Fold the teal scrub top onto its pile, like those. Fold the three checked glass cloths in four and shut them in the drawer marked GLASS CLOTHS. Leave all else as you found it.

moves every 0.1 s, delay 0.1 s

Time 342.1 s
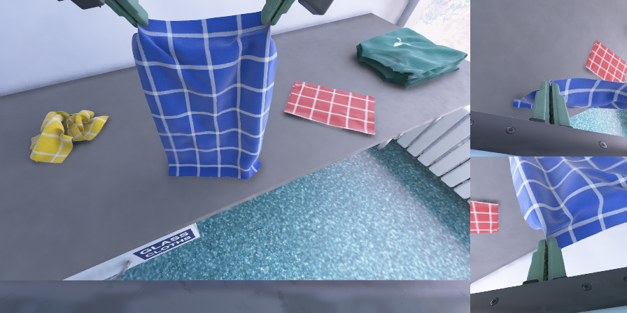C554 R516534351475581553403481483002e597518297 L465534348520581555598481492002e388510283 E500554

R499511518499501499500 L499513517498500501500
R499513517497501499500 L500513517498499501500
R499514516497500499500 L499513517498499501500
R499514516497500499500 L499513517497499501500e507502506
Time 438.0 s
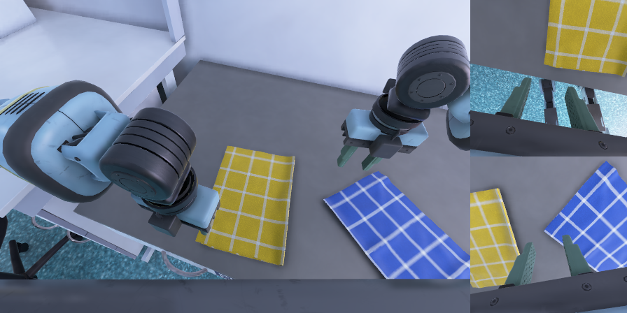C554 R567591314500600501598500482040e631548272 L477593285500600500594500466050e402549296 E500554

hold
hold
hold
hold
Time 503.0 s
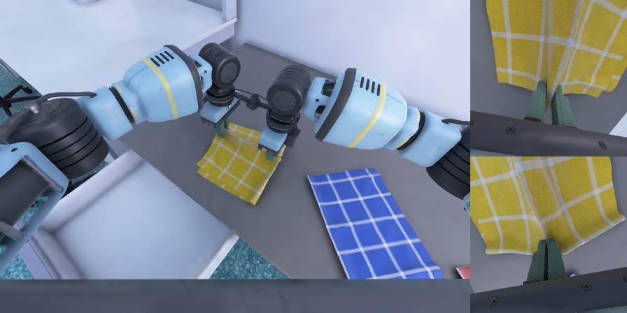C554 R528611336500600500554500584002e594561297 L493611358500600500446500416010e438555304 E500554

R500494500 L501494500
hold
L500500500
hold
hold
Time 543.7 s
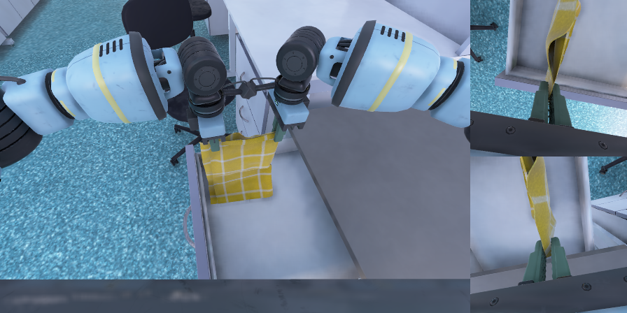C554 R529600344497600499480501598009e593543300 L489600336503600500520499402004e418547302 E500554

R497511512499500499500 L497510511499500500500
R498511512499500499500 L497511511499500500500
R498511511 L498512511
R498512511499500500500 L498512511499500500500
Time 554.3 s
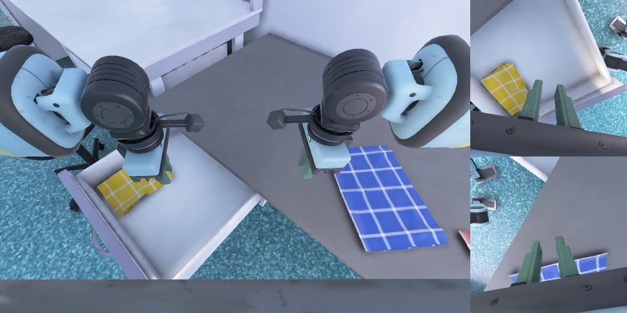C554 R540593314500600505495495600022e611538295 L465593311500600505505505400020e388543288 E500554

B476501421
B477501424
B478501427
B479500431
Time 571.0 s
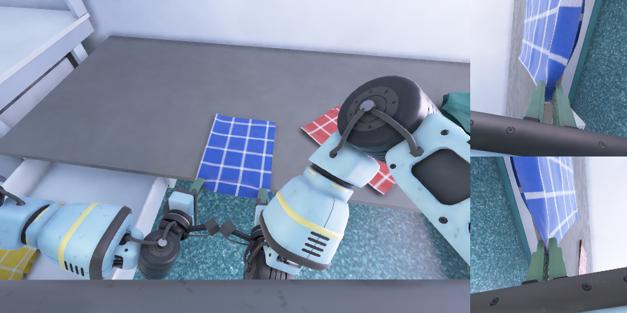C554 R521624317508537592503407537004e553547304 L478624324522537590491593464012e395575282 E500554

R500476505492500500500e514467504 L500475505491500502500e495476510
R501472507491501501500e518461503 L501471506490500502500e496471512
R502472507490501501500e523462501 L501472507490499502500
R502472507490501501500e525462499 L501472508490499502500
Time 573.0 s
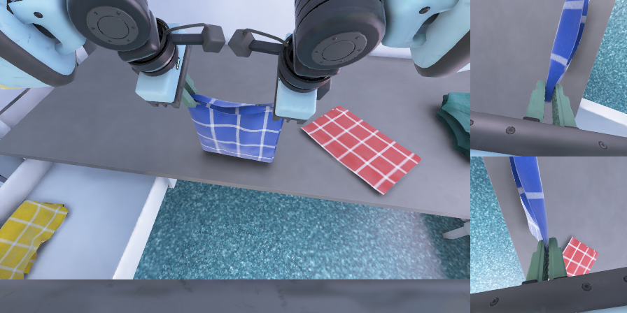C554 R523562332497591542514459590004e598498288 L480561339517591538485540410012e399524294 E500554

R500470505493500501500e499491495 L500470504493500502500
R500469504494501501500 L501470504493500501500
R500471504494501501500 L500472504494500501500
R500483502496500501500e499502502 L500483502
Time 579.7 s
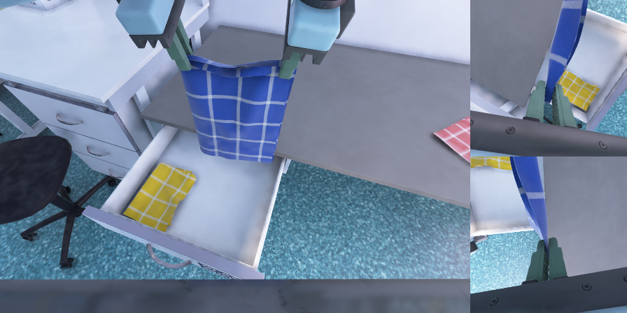C554 R523547334495595531515470594004e597496287 L481547340515595527484529406012e405516295 E500554

hold
hold
hold
hold
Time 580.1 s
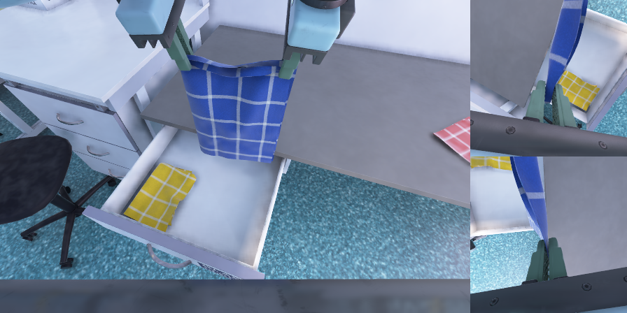C554 R523547334495595531515470594004e597496287 L481547340515595527484529406012e405516295 E500554

hold
hold
R497504494497502500500 L498504497498502501500
R494507488495504500500 L496507495495503502500
R493509486494504500500 L495509495494503503500
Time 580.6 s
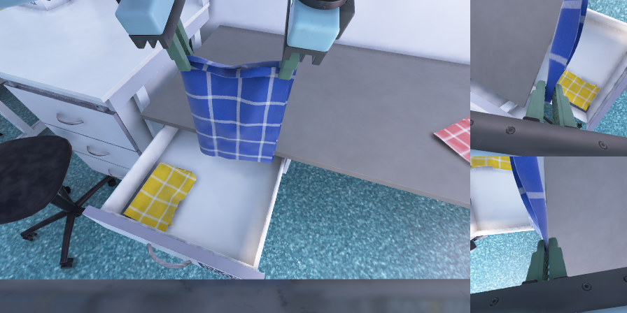C554 R523548333495595529517472594004e597496288 L480548340515595526483528406012e405516296 E500554

R494509486493504500500 L496510495494504503500
R494510487493504500500 L496511494494504503500
R494511488494504501500 L496510495495503503500
R495511489494504501500 L496510495495503502500
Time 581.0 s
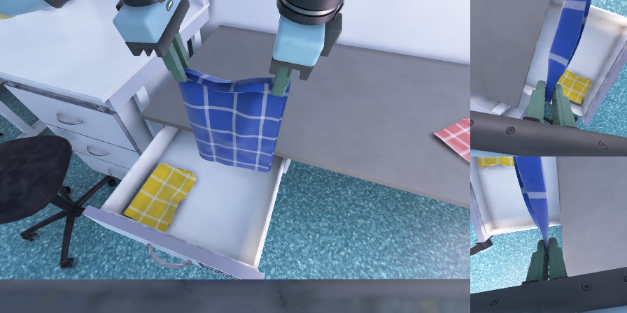C554 R520552327496598520523481595004e594497289 L478552338512598516477519405012e405518296 E500554

R496511489493504500500 L496511495494504502500
R496512491493504500500 L497512496494504503500
R496512492494504500500e496503503 L498512496495504503500
R498512494494504500500e497503503 L498512497495503503495
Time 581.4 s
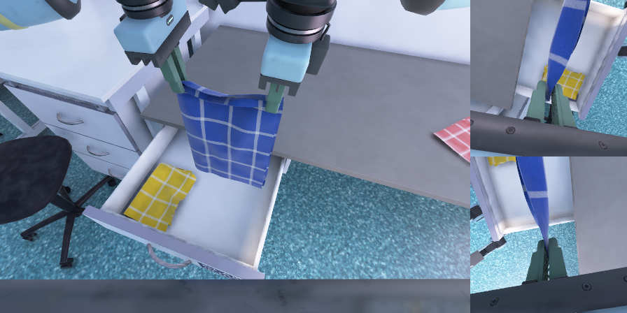C554 R518558322497599510530492595004e592500292 L477557335508599506470508405009e406521297 E500554

R498512495495503501500e498506504 L498513497495502502495
R498513496496502501500e499507504 L499514498496502502500
R499514497496501501500e500508504 L499515498497501502500
R499514497497500501500 L499514498498500501500
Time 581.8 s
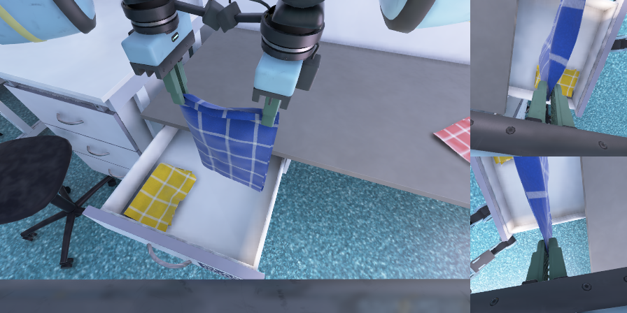C554 R517562320496600504533498594004e591502293 L476563334505600500467502406008e407523298 E500554

R500515497498500500500 L499515498498500501500
R499516498498500500500 L499516499498501501500
R499517498497500501500 L499516499498501501500
R499518498497500501500 L499517498497500502500
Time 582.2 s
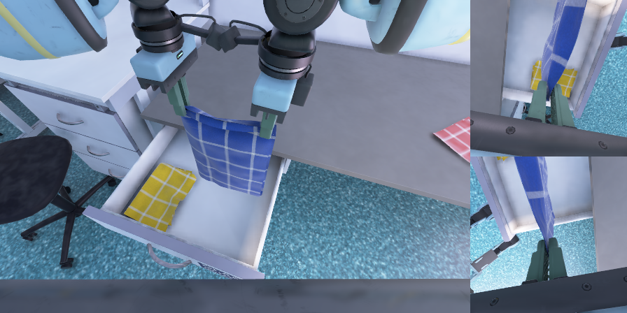C554 R516570319495600499534503594004e591507295 L476570334503600496466498406008e407528299 E500554

R500517498497501500500 L500518498497500502500
R500518498497501500500 L500518499498501501500e501506501
R499519498498500501500e499508503 L500519499498501501500e501505501
R499519498498500501500e499508503 L499519499498500501500
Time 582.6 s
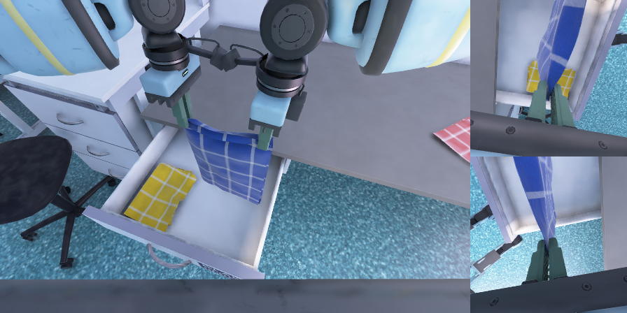C554 R516578318494600494534507594004e591511297 L476578333501600492465493407008e408531300 E500554

R500517499497500501500e499508503 L500518499498500501500
R500511500e500506502 L500511500
R500504500e500503501
hold
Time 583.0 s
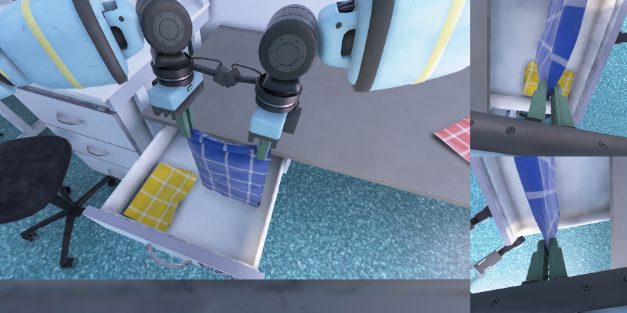C554 R516584317493599491534510593004e591514298 L476584333500599490465491407008e409533300 E500554

hold
hold
hold
hold
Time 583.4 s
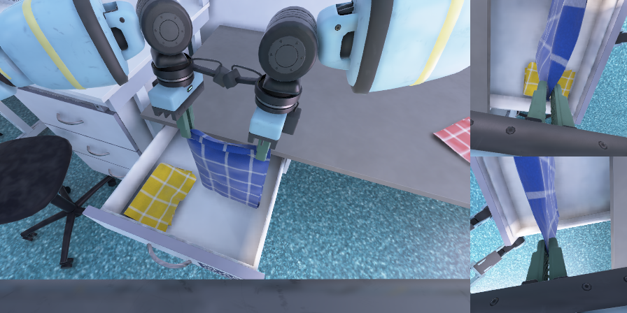C554 R516584317493599492534510593004e591514298 L476584333500600490465491407008e409533300 E500554

hold
hold
hold
hold
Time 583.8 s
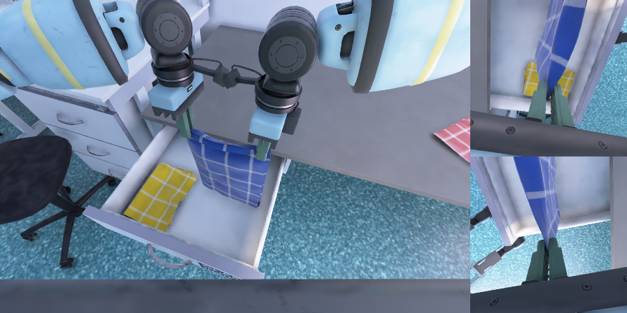C554 R516584317493599492534510593004e591514298 L476584333500600490465491407008e409533300 E500554

hold
hold
hold
hold
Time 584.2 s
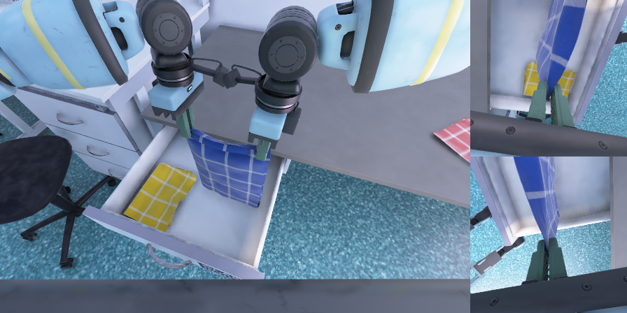C554 R516584317493599492534510593004e591514298 L476584333500600490465491407008e409533300 E500554

R499506496501501499500 L498506495501500500500
R497511492503501498500 L497511491502500500500
R496512489503500498500 L496512489502500499500
R496511489503500499500 L496511489502500499500
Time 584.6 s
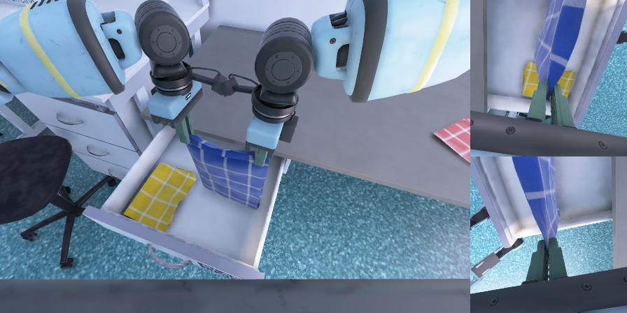C554 R515588314496600495535506593004e589514298 L475588330500600493465493407008e406535299 E500554

R496510488 L496510488502500499500
R496509487502500499500 L496509488502500499500
R495508486 L495508487
R495507486502500499500 L495508486501500500500
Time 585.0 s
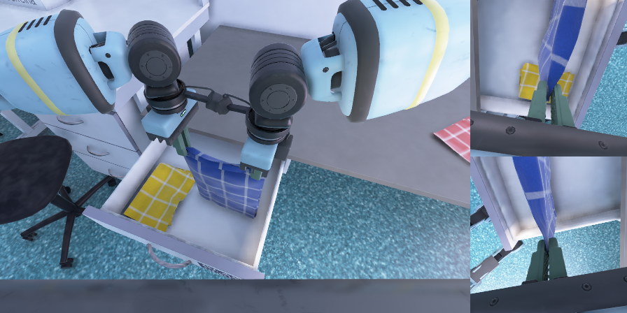C554 R513592310496600498535503594004e588514299 L473592325502600495465496406008e402537297 E500554

R496507486 L495507486502500500500
R495508487501500500500 L495507486502500499500
R495509487501500500500e491497501 L495508487
R495509487502500499500e491498502 L495509487501500499500
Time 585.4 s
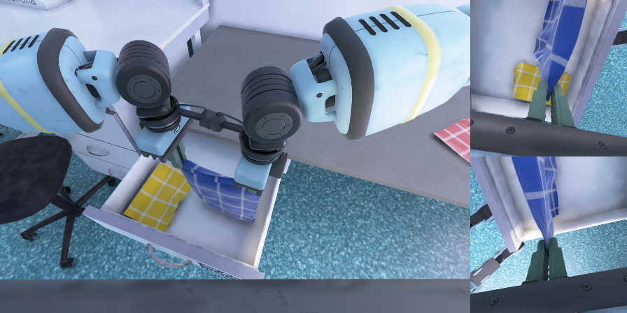C554 R511595303497600500535501594004e584514300 L470595318502600498465499406008e396539294 E500554

R496508488e490500502 L495509488
R496510488501500500500e491501502 L496510489501500500500
R496512488501500500500e492505503 L496512488501500500500
R496511489501500500500e492505503 L496510489502500499500
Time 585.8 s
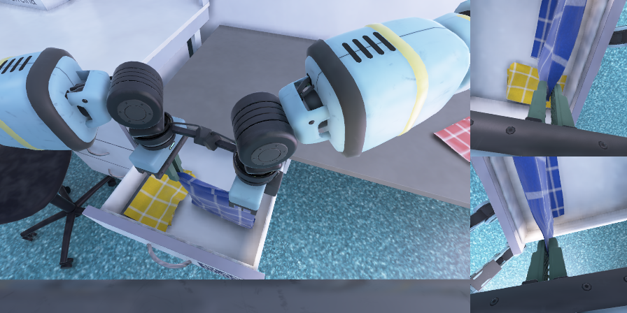C554 R509600298498600503535498594004e580515301 L468600313503600500465501406008e393541292 E500554

R496511489501500499500 L496511489
R496512489501500499500 L496512489501500500500
R496512489501500500500 L496513489501501500500
R497512490501500500500 L496513489501500499500
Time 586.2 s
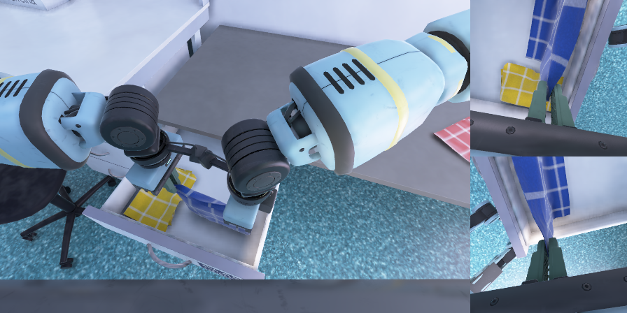C554 R507605293499600504535496593004e576517302 L467605308504600502465503406008e390544289 E500554

R497512490 L496512490
R496513489 L496512490
R496513489 L496512490e498502497
R496512490499500500500 L496513490499500501500
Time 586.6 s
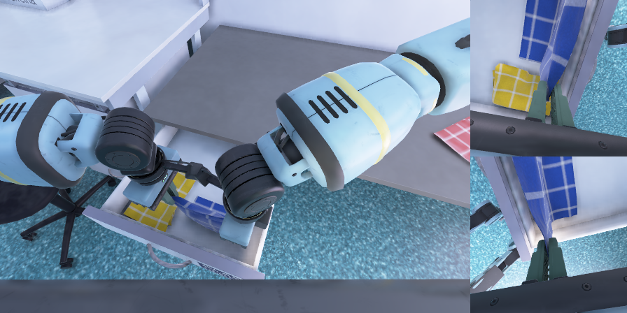C554 R506610289499600505535496593004e573519303 L465610304504600503466504406008e388546288 E500554

R496513490 L496513490
R497513490499500501500 L496514490498500501500
R497513491498500501500 L497513490
R497513491 L497513490499501500500
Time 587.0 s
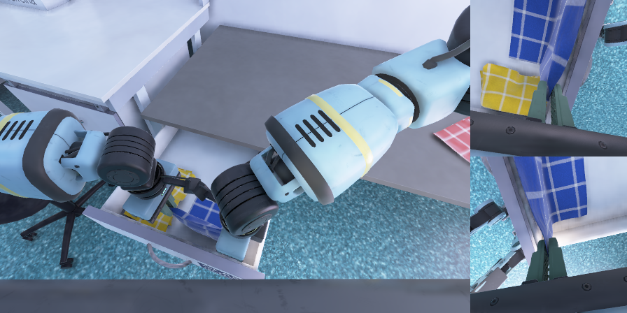C554 R504617284498600503535498593004e569525305 L463617299503600500465501406008e387550286 E500554

R496514491499500500500 L496513491499501500500
R496513491499500501500e492508501 L496513492498500501500
R498508495499500501500 L498508495
hold
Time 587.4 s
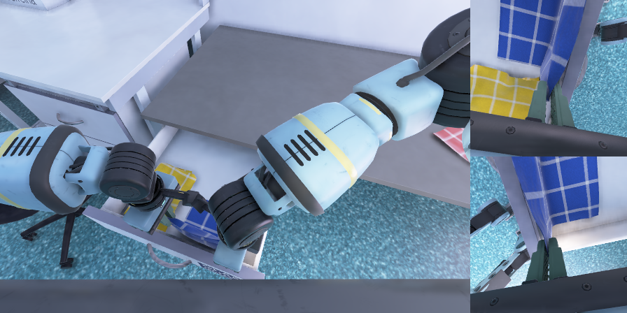C554 R503622281497600501535500594004e566529305 L462622296502600498465499406008e386552285 E500554

hold
hold
L500500500
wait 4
R502504504499500500500 L502505505499500500500
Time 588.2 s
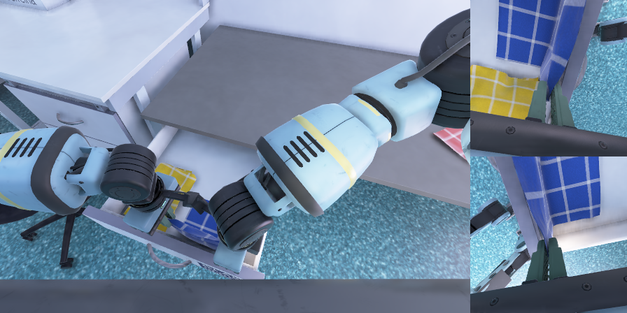C554 R503622281497600501535500594004e566529305 L462622296502600498465499406008e386552285 E500554

R504508509497500501500 L504509509498500500500
R505511511497500501500 L504511511497500501500
R505511512497500501500 L504511511497500501500
R504511511497500501500 L504511511498500501500
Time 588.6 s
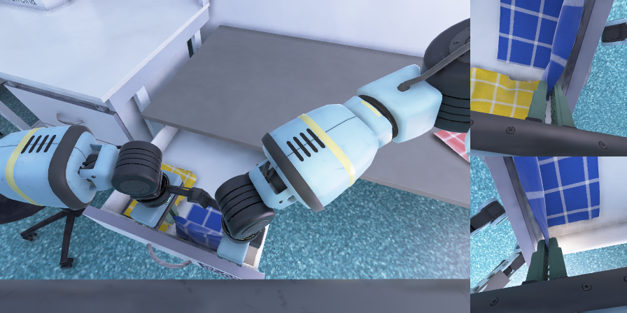C554 R504625284496600498535504593004e570532305 L463626300501600495465496406008e390554287 E500554

R504510511497500501500 L504510511498500501500
R504510510497500501500 L503510511498500501500
R503511510497500502500 L504511510498500501500
R504511510 L504512510497499501500
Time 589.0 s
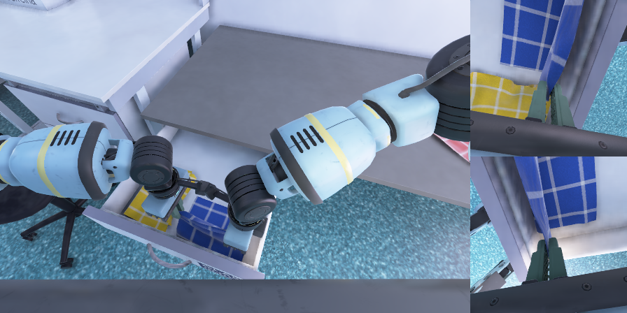C554 R506630289494600493535509593004e574536305 L465630305500600491465492407008e394557290 E500554

R504511510498500501500 L504512510497500501500
R503512510497500501500 L503511510498500501500
R503512510 L503511510498500501500
R504512510498500501500 L504512510498500501500
